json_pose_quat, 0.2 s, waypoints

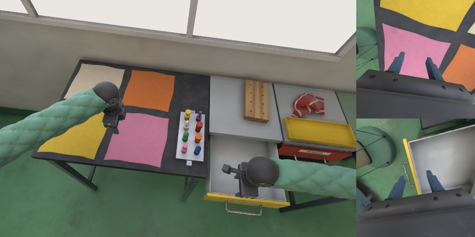R 549 -113 946, 1 0 -100, 100 -1 1, 56. L 748 392 956, -1 0 -100, 100 -1 -1, 56. Base. Camera 362 160 1709, 51 -2 -86, 8 -99 7
{"right": {"position": [0.549, -0.113, 0.946], "rotation": [0.005, 0.709, 0.705, 0.002], "gripper": 0.056}, "left": {"position": [0.748, 0.392, 0.956], "rotation": [0.002, -0.710, -0.704, 0.002], "gripper": 0.056}, "base": [0.000, 0.000, 0.000]}

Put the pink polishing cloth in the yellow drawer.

{"right": {"position": [0.571, -0.079, 0.968], "rotation": [0.001, 0.709, 0.705, -0.002]}, "left": {"position": [0.748, 0.393, 0.951]}}
